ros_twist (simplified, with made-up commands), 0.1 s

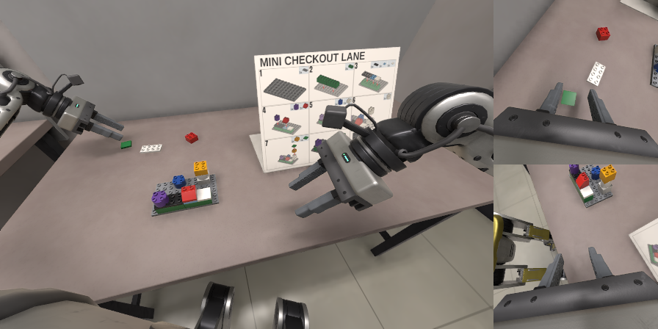R 307 -50 107, -12 58 -81, 98 20 0, 48. L 484 502 61, 37 -53 -76, -82 -58 1, 48. Base. Camera 119 15 372, 68 13 -72, 19 -98 0

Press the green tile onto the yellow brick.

right_twist: {linear: {x: 0.000, y: 0.000, z: 0.000}, angular: {x: 0.00, y: 0.00, z: 0.00}}
right_gripper: {position: 0.048}
left_twist: {linear: {x: 0.003, y: 0.015, z: -0.035}, angular: {x: 0.00, y: 0.00, z: 0.00}}
left_gripper: {position: 0.048}
cmd_vel: {linear: {x: 0.000, y: 0.000}, angular: {z: 0.00}}
